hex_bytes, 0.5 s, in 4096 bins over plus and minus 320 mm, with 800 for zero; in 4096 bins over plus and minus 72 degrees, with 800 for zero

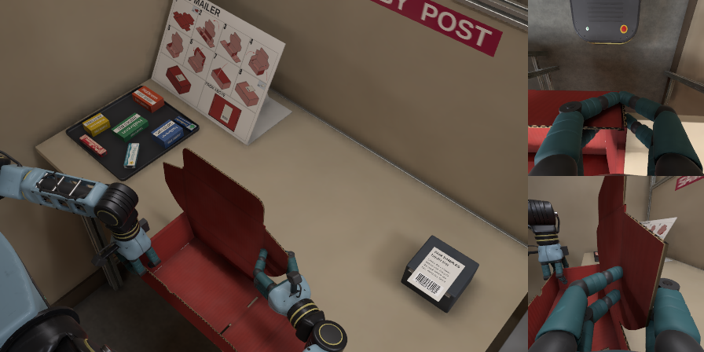R -4 976 621, -52 2 85, 85 1 52, 0, tips 19 3 126, 19 14 129, -19 12 131, -19 0 129. L -284 1082 672, 3 100 0, -75 2 67, 0, tips 19 9 126, 19 -2 124, -19 -17 129, -19 16 129. Base. Camera 1919, 0 76 65, 100 0 0

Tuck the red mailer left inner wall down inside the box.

7FF7FE7FF800800800FFF8008008008008008008008008008008008007FF81C8157DE8187FBFFF8007DF7EF80082F7DE80083A7D08007CF7D4800800800
